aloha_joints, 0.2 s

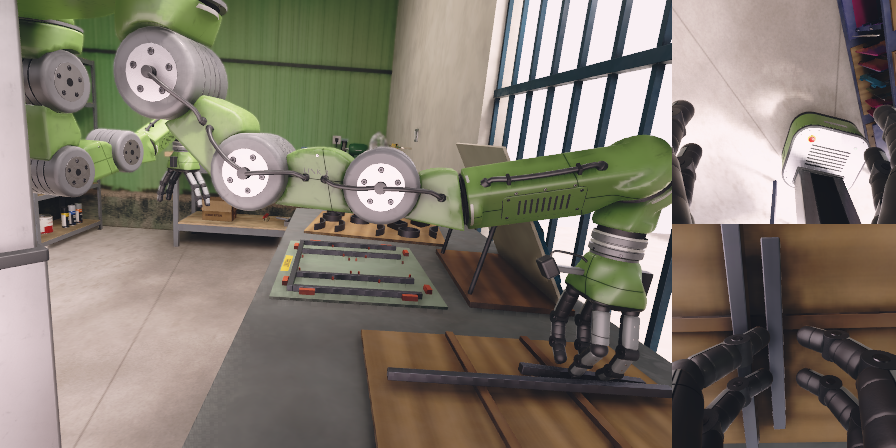R joints 65 47 30 27 126 138 28, 326 -725 39, -5 6 -100, 82 57 0, 19, tips 19 -17 146, 18 18 147, -18 17 147, -18 -17 147. L joints 23 4 85 25 63 -152 144, 520 380 79, 0 0 -100, 23 -97 0, 126, tips 18 74 147, 18 -74 147, -18 -74 147, -18 74 147. Torso joints 646. Base. Camera -292 -726 314, 82 54 -21, 56 -82 7
[0.399, 0.076, 1.480, 0.440, 1.104, -2.646, 2.508, 1.00, 0.018, 0.074, 0.147, 0.018, -0.074, 0.147, -0.018, -0.074, 0.147, -0.018, 0.074, 0.147, 1.129, 0.821, 0.517, 0.472, 2.204, 2.415, 0.484, 0.15, 0.019, -0.017, 0.146, 0.018, 0.018, 0.147, -0.018, 0.017, 0.147, -0.018, -0.017, 0.147, 0.646, 0.000, 0.000, 0.000]

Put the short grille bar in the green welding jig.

[0.398, 0.078, 1.478, 0.440, 1.104, -2.646, 2.507, 1.00, 0.018, 0.074, 0.147, 0.018, -0.074, 0.147, -0.018, -0.074, 0.147, -0.018, 0.074, 0.147, 1.119, 0.812, 0.525, 0.476, 2.200, 2.423, 0.489, 0.15, 0.019, -0.017, 0.146, 0.018, 0.018, 0.147, -0.018, 0.017, 0.147, -0.018, -0.017, 0.147, 0.646, 0.000, 0.000, 0.000]
